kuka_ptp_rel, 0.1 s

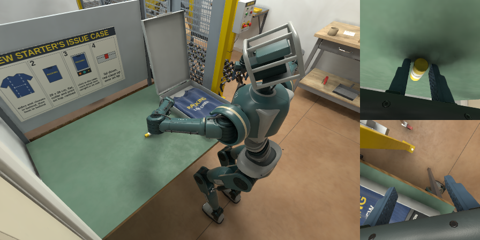R joints 104 84 -89 130 -87 102 95, 335 -358 189, 9 -11 -99, -77 -64 0, 77. L joints 81 39 -104 93 60 -105 -34, 475 321 19, 0 64 -77, -100 1 0, 31. Torso joints 346. Base. Camera -211 757 907, 51 -50 -70, -69 -73 2

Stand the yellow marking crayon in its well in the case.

L: PTP_REL {A1 0.01, A2 -0.02, A3 -0.05, A4 0.02, A5 -0.10, A6 -0.09, A7 0.08}
L: GRIP(23.8)
